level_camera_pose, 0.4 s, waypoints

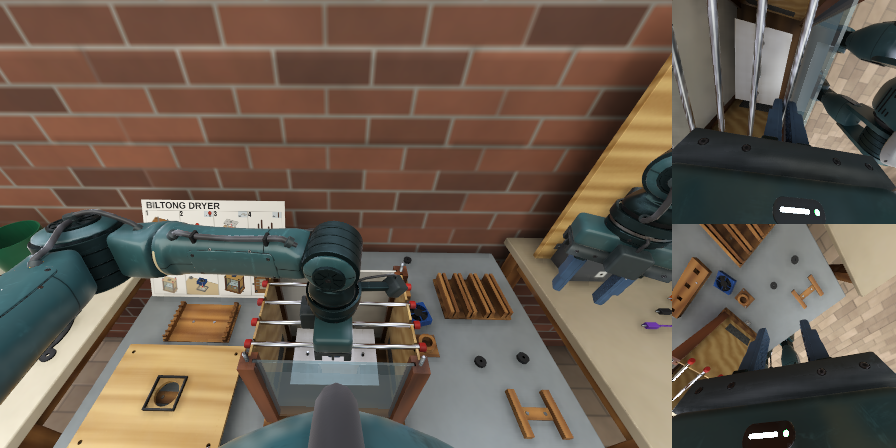R 389 352 260, 0 100 0, 87 0 -48, 44. L -3 426 203, 0 100 -1, -2 -1 -100, 7. Base. Head 0 40. Camera 711, 0 64 77, 100 0 0
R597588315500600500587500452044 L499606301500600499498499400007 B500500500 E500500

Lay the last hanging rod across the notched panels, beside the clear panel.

L499607301500600500498500400000
